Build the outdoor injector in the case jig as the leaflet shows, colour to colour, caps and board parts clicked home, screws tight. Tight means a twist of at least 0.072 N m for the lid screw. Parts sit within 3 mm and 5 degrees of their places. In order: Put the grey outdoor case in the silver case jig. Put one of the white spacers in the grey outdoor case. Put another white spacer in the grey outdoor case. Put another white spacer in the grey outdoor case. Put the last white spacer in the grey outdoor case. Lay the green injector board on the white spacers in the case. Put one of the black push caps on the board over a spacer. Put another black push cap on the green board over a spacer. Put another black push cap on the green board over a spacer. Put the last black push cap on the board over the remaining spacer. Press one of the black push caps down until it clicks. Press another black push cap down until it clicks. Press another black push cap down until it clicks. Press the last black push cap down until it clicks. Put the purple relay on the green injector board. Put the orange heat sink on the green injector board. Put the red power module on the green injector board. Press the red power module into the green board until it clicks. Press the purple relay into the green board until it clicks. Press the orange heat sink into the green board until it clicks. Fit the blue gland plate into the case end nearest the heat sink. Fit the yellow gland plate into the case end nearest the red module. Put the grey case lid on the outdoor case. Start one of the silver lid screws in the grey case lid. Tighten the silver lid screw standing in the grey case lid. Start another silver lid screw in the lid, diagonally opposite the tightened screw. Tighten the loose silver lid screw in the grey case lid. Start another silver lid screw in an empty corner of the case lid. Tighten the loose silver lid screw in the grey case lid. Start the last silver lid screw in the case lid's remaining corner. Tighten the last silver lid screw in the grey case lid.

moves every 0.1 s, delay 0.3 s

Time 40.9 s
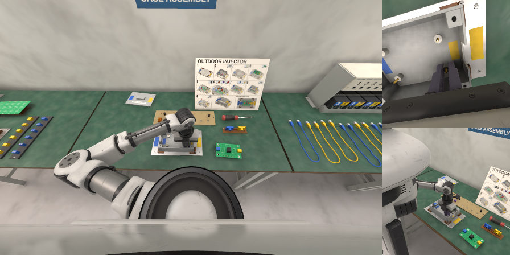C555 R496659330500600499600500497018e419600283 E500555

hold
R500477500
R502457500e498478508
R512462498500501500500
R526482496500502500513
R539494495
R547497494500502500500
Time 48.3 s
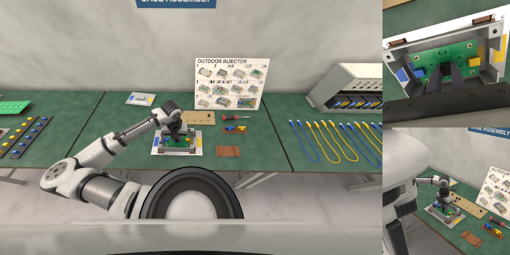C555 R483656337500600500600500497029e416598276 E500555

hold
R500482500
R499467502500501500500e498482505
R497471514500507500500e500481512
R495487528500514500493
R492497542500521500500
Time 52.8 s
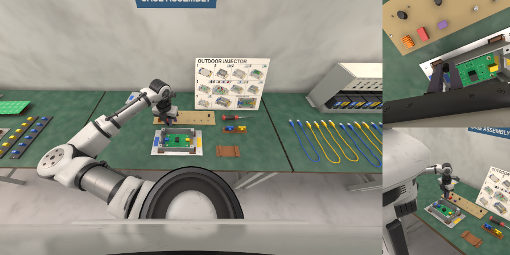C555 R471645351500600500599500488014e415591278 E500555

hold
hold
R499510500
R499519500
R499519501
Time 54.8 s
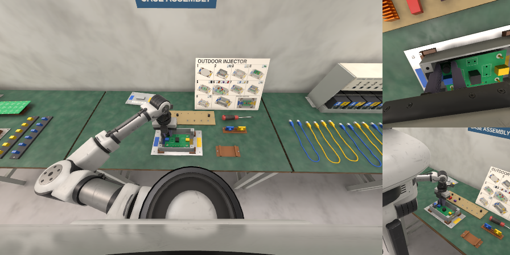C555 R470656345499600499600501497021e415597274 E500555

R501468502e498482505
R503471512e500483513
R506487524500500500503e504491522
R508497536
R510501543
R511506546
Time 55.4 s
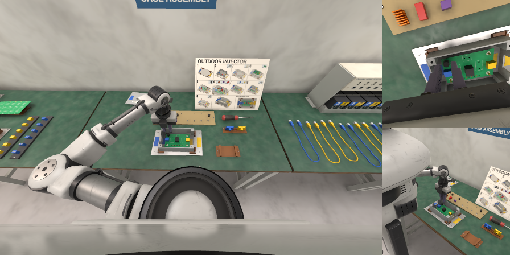C555 R471646350500600499600500497021e416592280 E500555

R511512546
R510515545e519503534
R510516544501500500500e520502532
R509515537
R507513529
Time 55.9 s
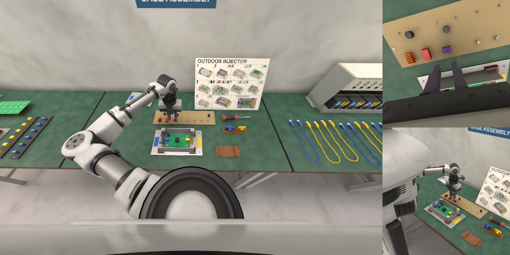C555 R477651375499600499600500497024e425593299 E500555

R503508516
hold
hold
R500500500
R500501500
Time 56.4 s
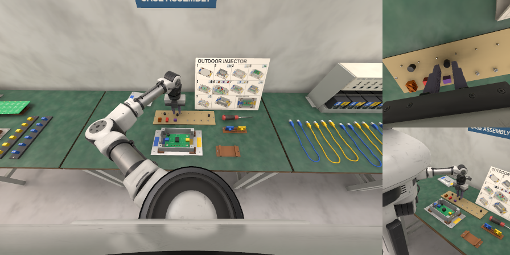C555 R480655385499600499600501497024e432594309 E500555

R501505500
R502510499
R502511500500499500500
R500509500500499500486
R500505500
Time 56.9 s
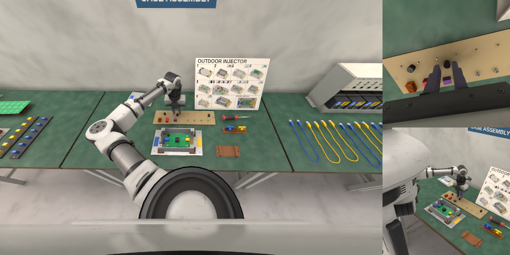C555 R480657385499600499600501497024e432595309 E500555

R500503500
hold
R500501500500500500494
hold
hold
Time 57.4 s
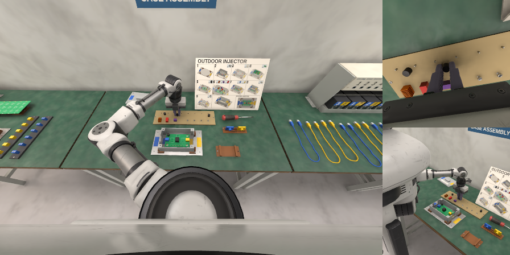C555 R480659385499600500600501498014e432597309 E500555

R500501500500500500504
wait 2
R500492500
R501483498e497490499
R504480489e494487496
R509483477
R514484465
R517483458
R518483455
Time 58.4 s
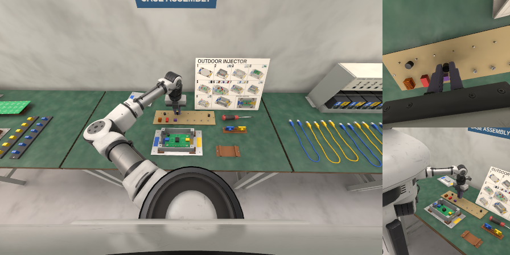C555 R482653380499600500600501498014e430593307 E500555

R519485454e489496484
R519491453499501500500e490496485
R519498454e491502485
R516503460e494505488
R513504469e496506491
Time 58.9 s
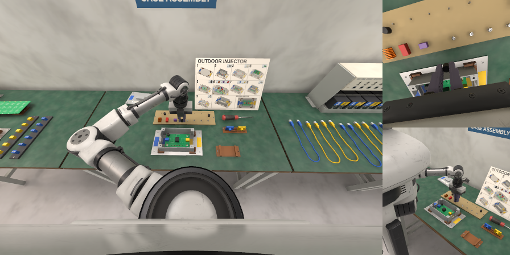C555 R492645355499600500600501497014e424591298 E500555

R507503483e497502495
R503502494
hold
hold
R500509501
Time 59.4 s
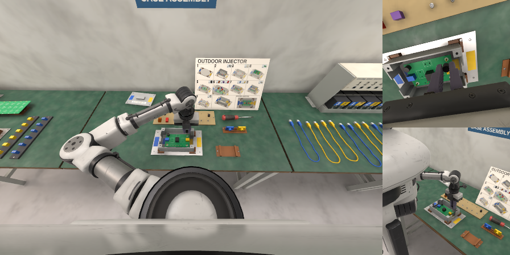C555 R496646345499600500600501497014e422593294 E500555

R499518501
R499519500
R499513500501500500500
R500511500
R500511500
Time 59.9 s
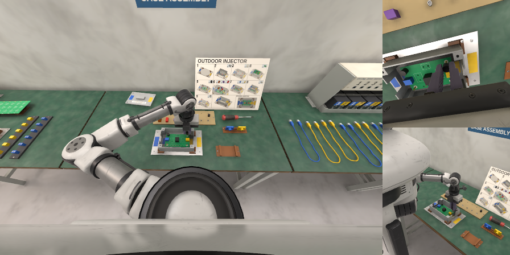C555 R496652345499600499600501497014e422596293 E500555

R500507501
R500503501
hold
hold
R500503500500500500510
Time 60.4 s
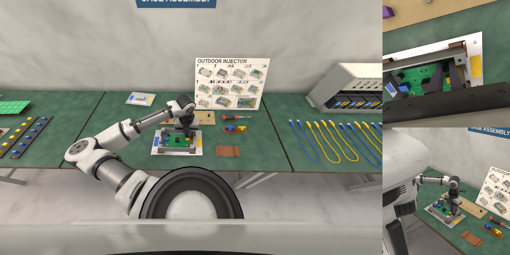C555 R496655345499600500600501497014e422598293 E500555

R500503500500500500507
hold
hold
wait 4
R500482500
R499468501
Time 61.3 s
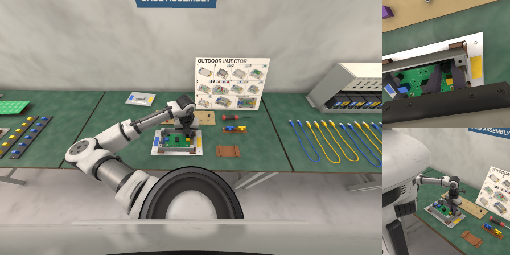C555 R496655345499600500600501497021e422598293 E500555

R491472510e498484502
R483487520500500500503e499489501
R473496531e499492500
R468499536e500496501
R465501539e501496503
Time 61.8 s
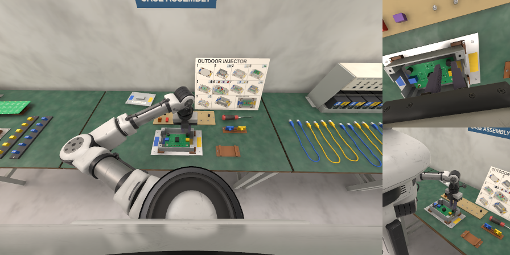C555 R493646349499600500600501497021e422593294 E500555

R466504540500500500500e504497508
R466507540e505497510
R466509539
R466512539
R468514538
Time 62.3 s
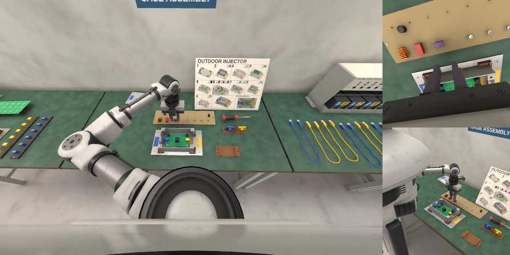C555 R476647369500600499600500497024e423591296 E500555

R473514532
R479511524
R488507514
hold
hold
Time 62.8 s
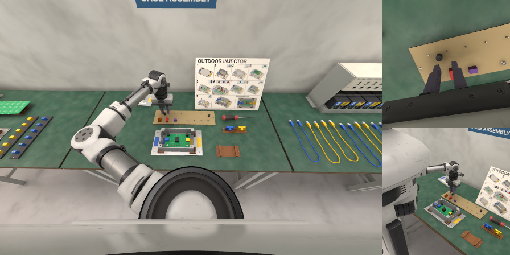C555 R461654386500600499600500497024e427593302 E500555

hold
R500505500
R500510501
R500512501e501502501
R500509501500499500486
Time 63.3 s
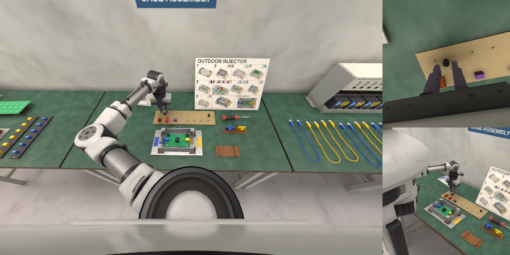C555 R460655387499600500600501497024e427594303 E500555

R500506500
hold
R500502500
hold
R500501500499500500494
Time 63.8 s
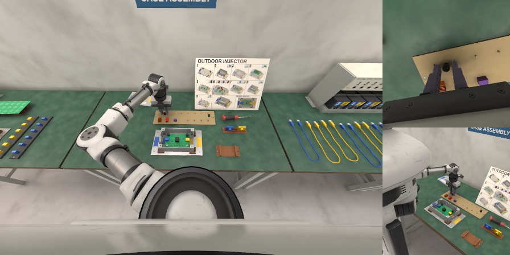C555 R460659387499600500600501498021e428595303 E500555

hold
hold
hold
R500491500
R500482498
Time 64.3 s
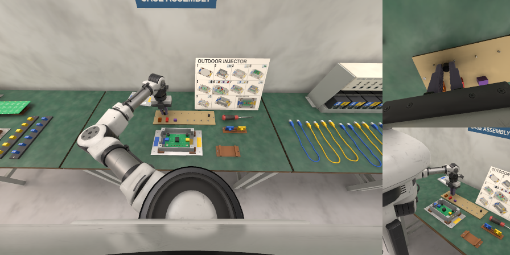C555 R460659387499600499600501498014e428595304 E500555

R502479487
R504484473
R507485461e482494471
R508484453e481492467
R509484449
R510486448500501499500
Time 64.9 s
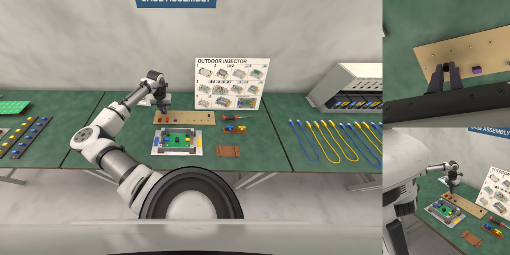C555 R462650378499600500600501498014e423592296 E500555

R510492448
R510497447e488500462
R510500446
R510501447
R509503454
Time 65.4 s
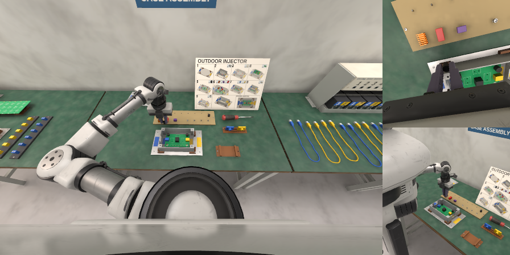C555 R466645352500600500600500497014e415591277 E500555

R506503465
R503502480
R502501493499500500500
hold
hold
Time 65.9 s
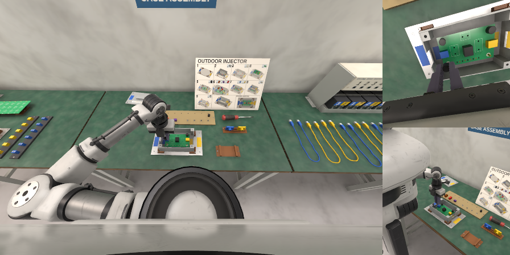C555 R470645332500600500600500497014e412593262 E500555

R499510500e501501500
R499519500499500500500
R500519500
R500513501
R500511500
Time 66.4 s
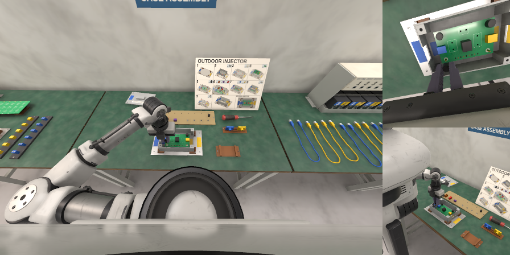C555 R470649331500600499600500497014e412594262 E500555

R500511500
R500508500
hold
hold
R500503500500500500510
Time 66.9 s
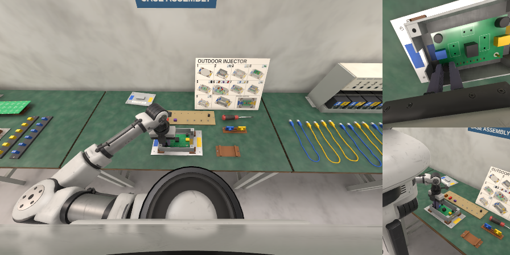C555 R470654331500600499600500497014e413597262 E500555

R500503500500500500507
hold
hold
hold
hold
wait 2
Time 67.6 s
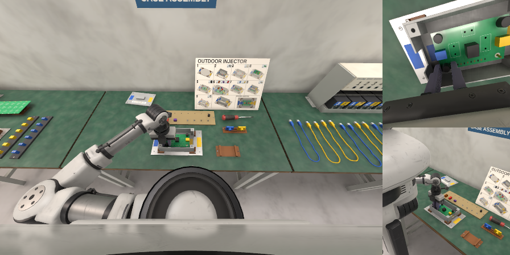C555 R470655331500600499600500497021e413597261 E500555

R500483500
R502469502
R510473509
R521487518500500500503
R531496527e508497546
R537497533e514498555
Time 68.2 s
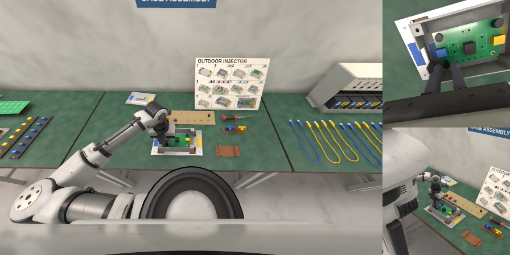C555 R470647332500600499600500497021e413594265 E500555

R540499536e518498557
R541500536
R541501536
R541502536
R540504535
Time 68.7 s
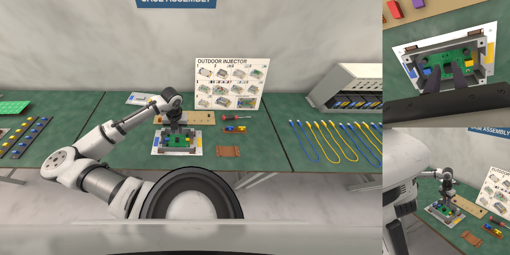C555 R488645347500600498600500498024e421593292 E500555

R539507535e531500541
R539510535
R539512535
R539514535
R538514534
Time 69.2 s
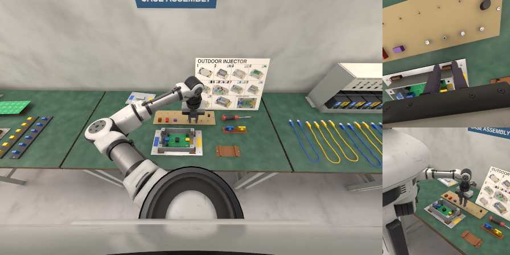C555 R509647365499600498600501498024e437593315 E500555

R532513529e533502523
R525511522
R513506512
R505502504
hold
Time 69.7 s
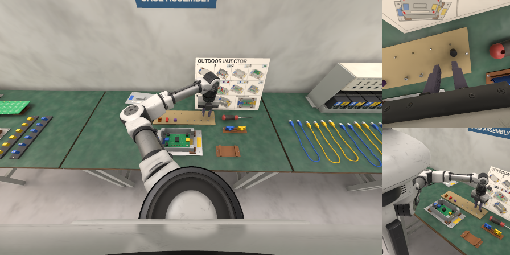C555 R527655381499600498600501498024e456596329 E500555

hold
R500505501
R501509502501500500500
R501510501
R500508501501500500486
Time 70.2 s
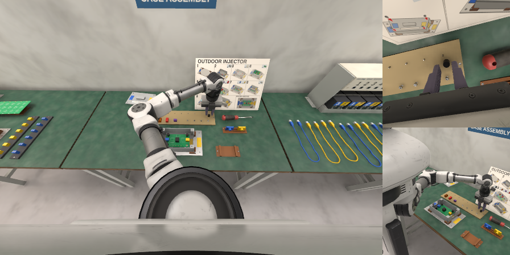C555 R530656383499600499600501497024e457596330 E500555

R500506500
hold
R500501500
R499501500500500500494
hold
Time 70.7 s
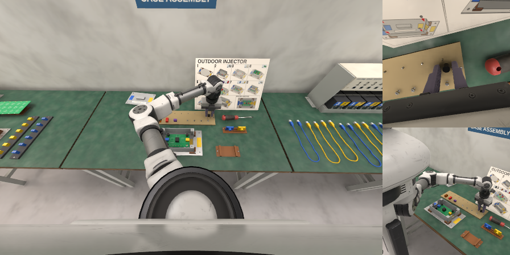C555 R530660383499600500600501497014e458598329 E500555

R500501500
R500501500499500500504
hold
hold
R500491500
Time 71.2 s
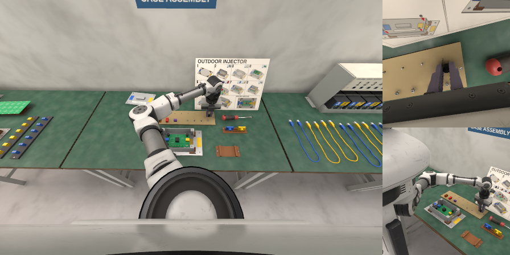C555 R530660383499600499600501497014e458598329 E500555

R499482498
R494480490e489490496
R487484479e479492489
R480486469e471494482
R476484463e467495477
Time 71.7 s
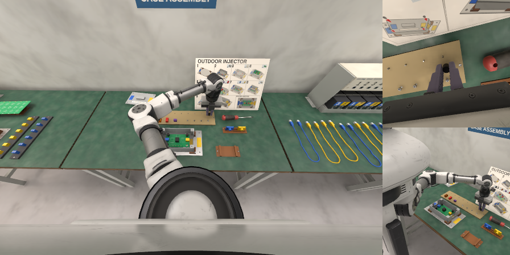C555 R529654382499600500600501498014e456596329 E500555

R475483460e466494474
R474484459
R474490459
R473496458
R473499457
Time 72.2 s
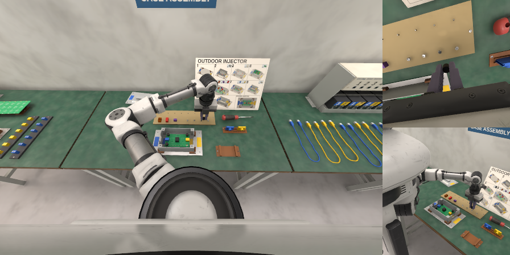C555 R517646364500600500600500498014e440593317 E500555

R473500457e471500461
R473501457
R473501458
R478502464
R483504473
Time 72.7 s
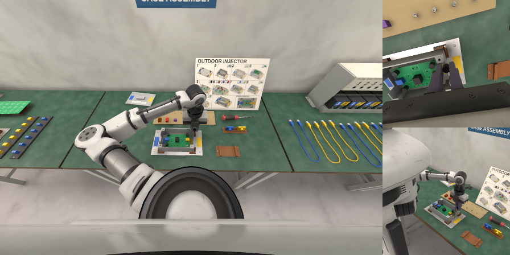C555 R502645340500600500600500498014e424594298 E500555

R491503485
hold
hold
hold
R499510500
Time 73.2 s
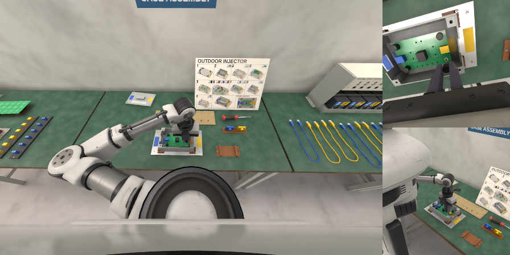C555 R496646330500600499600500497014e418595285 E500555

R499519500500500501500
R500519501
R500513501e501502500
R500511500
R500511499
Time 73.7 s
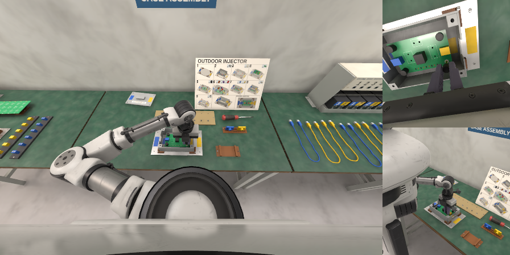C555 R496651330499600499600501498014e419598285 E500555

R500508500
hold
hold
R500502500500500500510
R500502500500500500507
